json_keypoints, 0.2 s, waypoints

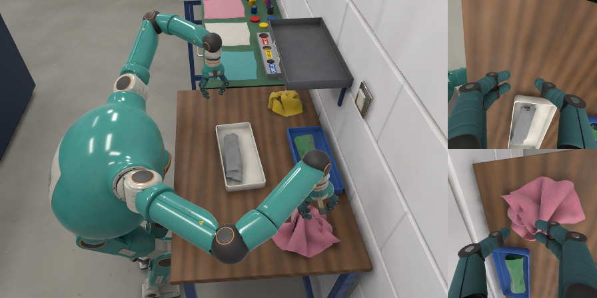R 588 -370 123, 20 -3 -98, -97 17 -20, 41, tips 0 -29 145, 12 28 146, -12 28 146. L 412 276 117, 0 0 -100, 100 -1 0, 40, tips 0 29 145, 12 -28 147, -12 -28 147. Base. Camera 176 -873 1045, 16 66 -74, 97 -24 -1
{"right": {"points": [564.2, -366.1, 240.5, 617.1, -375.1, 129.0, 558.5, -364.8, 116.9], "thumb": [0.0, -29.4, 145.5], "index": [11.5, 28.5, 146.1], "middle": [-11.5, 28.5, 146.3]}, "left": {"points": [412.8, 275.2, 236.6, 442.2, 275.2, 116.4, 382.4, 275.9, 116.7], "thumb": [0.0, 29.0, 145.5], "index": [11.5, -27.9, 146.7], "middle": [-11.5, -27.8, 146.9]}, "base": [0.0, 0.0, 0.000]}

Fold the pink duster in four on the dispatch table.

{"right": {"points": [560.2, -400.4, 236.5, 615.8, -410.1, 126.3, 557.9, -400.0, 112.8], "thumb": [0.0, -28.9, 146.1], "index": [11.5, 28.2, 146.0], "middle": [-11.5, 28.4, 147.2]}, "left": {"points": [412.6, 274.9, 236.9, 442.2, 275.0, 116.8, 382.2, 275.6, 117.0], "thumb": [0.0, 29.2, 145.4], "index": [11.5, -28.1, 146.7], "middle": [-11.5, -28.0, 146.8]}, "base": [-0.1, -0.1, 0.000]}
